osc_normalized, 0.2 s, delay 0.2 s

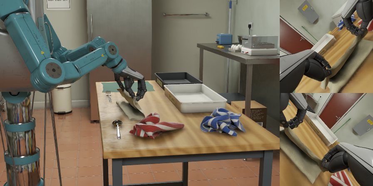R 473 -111 86, 6 1 -100, 97 23 6, 0, tips 16 46 122, 22 57 125, 5 54 124. L 448 72 86, 7 -1 -100, -100 5 -7, 0, tips 16 -44 122, 23 -56 125, 4 -54 124. Base. Camera 292 -1652 437, 13 97 -21, 99 -13 -1

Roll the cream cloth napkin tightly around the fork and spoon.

[-0.085, -0.012, -0.032, 0.001, -0.001, 0.008, 1.00, 0.000, 0.000, 0.000, 0.000, 0.000, 0.000, 0.000, 0.000, 0.000, -0.087, -0.016, -0.033, -0.002, -0.001, 0.009, 1.00, 0.000, 0.000, 0.000, 0.000, 0.000, 0.000, 0.000, 0.000, 0.000, 0.000, 0.000, 0.000]
